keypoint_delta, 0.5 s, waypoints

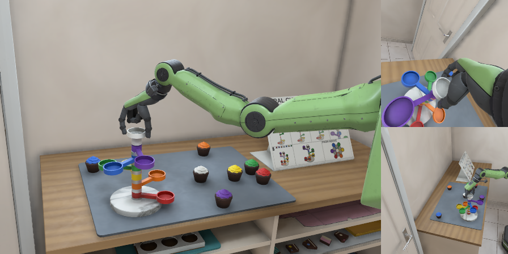R -147 414 1096, 0 100 0, -88 0 48, 40, tips 7 8 125, 25 83 126, 6 44 70, -10 43 62. Base. Camera 671, 2 34 94, 100 -5 0

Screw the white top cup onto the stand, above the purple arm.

R500500500474499515528500486t498523501i504476497m500500499r500500500 B500500500
